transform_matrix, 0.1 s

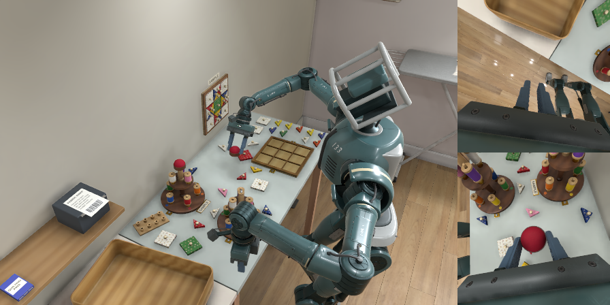R 500 -240 157, 18 51 -84, 94 -33 0, 48. L 390 429 246, 0 0 -100, -9 -100 0, 15. Base. Camera 316 1167 1241, 12 -78 -61, -99 -14 -1
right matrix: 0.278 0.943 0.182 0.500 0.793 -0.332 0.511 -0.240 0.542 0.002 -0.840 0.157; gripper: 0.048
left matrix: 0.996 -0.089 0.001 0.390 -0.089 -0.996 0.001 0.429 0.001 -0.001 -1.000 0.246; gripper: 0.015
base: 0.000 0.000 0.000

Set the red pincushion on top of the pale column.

right matrix: 0.144 0.985 0.095 0.492 0.828 -0.172 0.533 -0.202 0.542 0.002 -0.841 0.166; gripper: 0.038
